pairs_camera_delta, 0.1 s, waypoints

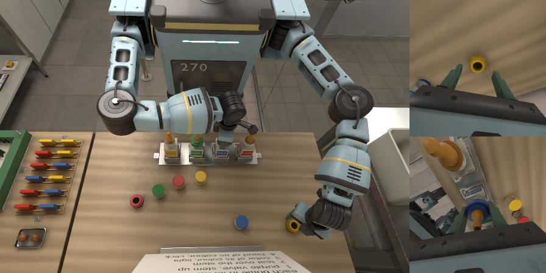R 70 14 815, -4 48 87, -16 86 -48, 47. L 328 308 762, -4 48 87, 78 56 -28, 68. Base. Camera 863, 4 -48 -88

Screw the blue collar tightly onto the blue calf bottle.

R: position x=+0 y=+1 z=+0 rotation rx=-1.6 ry=+19.5 rz=+35.6 grip=-8 | L: position x=+0 y=-1 z=-1 rotation rx=-0.3 ry=+0.1 rz=-0.1 | base forward=+0 left=+0 turn_left=+0.0
